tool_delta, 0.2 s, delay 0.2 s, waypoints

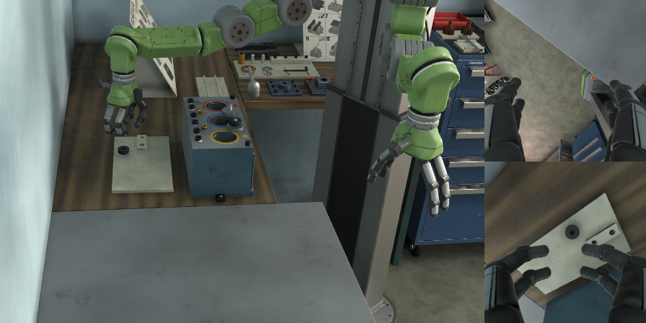R -267 921 1690, 0 100 0, 43 0 90, 42, tips 18 -29 130, 18 30 131, -18 29 131, -18 -29 131. L 369 726 1147, 0 100 0, -68 0 74, 126, tips 18 74 147, 18 -74 147, -18 -74 147, -18 74 147. Base. Camera 1017, 3 51 86, 100 -6 0

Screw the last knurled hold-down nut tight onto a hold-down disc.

R518511536500501465499t500500500i500500500m500501500r500500500 L500500500 B500500500
